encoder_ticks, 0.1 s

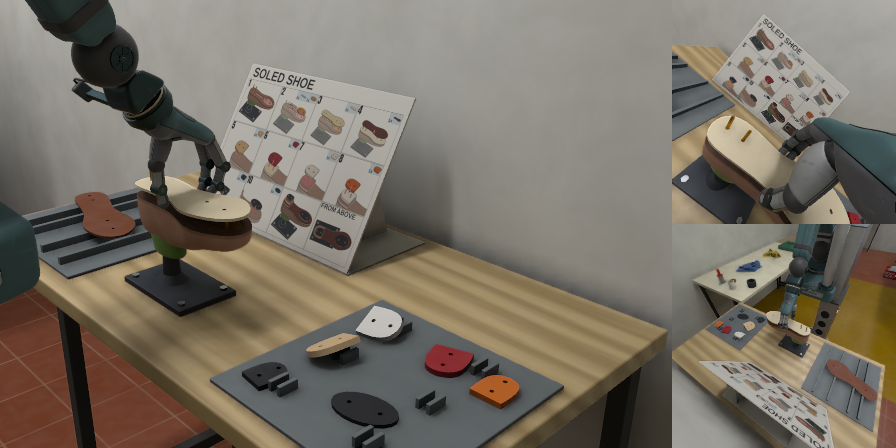R joints -95 16 132 -5 6, 0 458 943, -6 -1 -100, -1 100 -1, 50, tips 16 12 124, 21 76 125, 4 78 124. Torso joints 634. Base. Camera 891 -72 1306, -69 62 -37, 67 74 0
965,2232,3553,1990,2117,50,16,12,124,21,76,125,4,78,124,634,0,0,2048

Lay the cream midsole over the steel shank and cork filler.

965,2234,3555,1982,2110,36,16,26,123,22,68,124,4,73,124,634,0,0,2048
